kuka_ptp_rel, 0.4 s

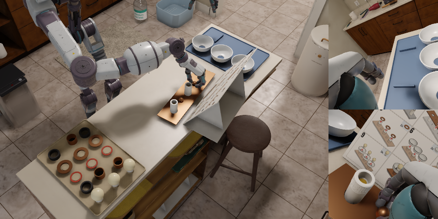R joints 92 5 -84 86 41 -70 56, 710 288 43, -2 1 -100, 88 47 -1, 16, tips 21 40 152, 33 75 154, 8 77 154. L joints 117 120 -93 137 56 -76 67, 382 612 195, 1 0 -100, -70 -71 0, 119, tips 22 14 152, 34 -130 153, 9 -130 155. Torso joints 489. Camera 1557 -551 1267, -50 38 -78, 60 80 0

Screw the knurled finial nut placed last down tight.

R: PTP_REL {A1 1.69, A2 -9.49, A3 -3.10, A4 -8.32, A5 -3.18, A6 -23.68, A7 37.82}
R: GRIP(13.7)
R: SET_thumb({thumb_x -1.6, thumb_y -13.3, thumb_z 2.9})
R: SET_index({index_x 0.9, index_y 6.1, index_z 1.4})
R: SET_middle({middle_x 0.3, middle_y 6.1, middle_z 1.6})
L: PTP_REL {A1 -0.10, A2 -0.06, A3 -0.21, A4 0.03, A5 -0.19, A6 0.03, A7 0.13}
SET_torso({t1 1.2})
